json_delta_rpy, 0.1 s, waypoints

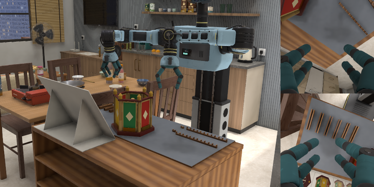R 404 -354 239, -16 -6 -99, -34 94 0, 29, tips 18 -23 131, 19 22 131, -19 23 131, -19 -23 131. L 494 125 268, 19 14 -97, -64 77 -1, 59, tips 19 38 131, 19 -38 131, -19 -38 131, -19 37 131. Base. Camera 1582 962 590, -71 -66 -25, -68 73 2

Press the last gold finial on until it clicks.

{"right": {"position": {"x": 0.9, "y": 0.1, "z": -0.4}, "rotation": {"roll": 0.0, "pitch": -0.6, "yaw": 0.7}, "thumb": {"thumb_x": 0.0, "thumb_y": 0.8, "thumb_z": -0.1}, "index": {"index_x": 0.0, "index_y": -0.7, "index_z": -0.2}, "middle": {"middle_x": 0.0, "middle_y": 0.4, "middle_z": 0.0}, "ring": {"ring_x": 0.0, "ring_y": -0.4, "ring_z": 0.0}}, "left": {"position": {"x": -5.5, "y": 10.7, "z": 0.8}, "rotation": {"roll": 1.1, "pitch": 0.1, "yaw": 0.1}, "thumb": {"thumb_x": 0.0, "thumb_y": 0.2, "thumb_z": 0.0}, "index": {"index_x": 0.0, "index_y": -0.3, "index_z": 0.2}, "middle": {"middle_x": 0.0, "middle_y": -0.4, "middle_z": 0.0}, "ring": {"ring_x": 0.0, "ring_y": 0.2, "ring_z": 0.0}}, "base": {"forward": -0.2, "left": -0.1, "turn_left": 0.0}}
